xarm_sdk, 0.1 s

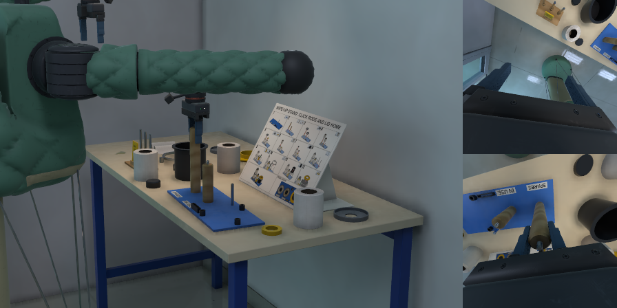R 604 -19 190, 0 0 -100, 19 98 0, 33. L 485 420 486, 0 0 -100, 0 -100 0, 110. Base. Camera -719 -1828 697, 61 75 -24, 78 -63 0
right.set_servo_cartesian([603.9, -18.9, 190.3, 180.0, -0.1, 169.2])
right.set_gripper_position(257)
left.set_servo_cartesian([485.4, 420.5, 485.5, 180.0, 0.1, 0.0])
left.set_gripper_position(850)
base.move(0.0, 0.0, 0.0)

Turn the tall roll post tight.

right.set_servo_cartesian([602.7, -17.6, 190.0, 180.1, -0.1, 140.1])
right.set_gripper_position(0)
left.set_servo_cartesian([485.2, 421.0, 485.3, 179.9, 0.1, 0.0])
base.move(0.0, -0.1, 0.0)
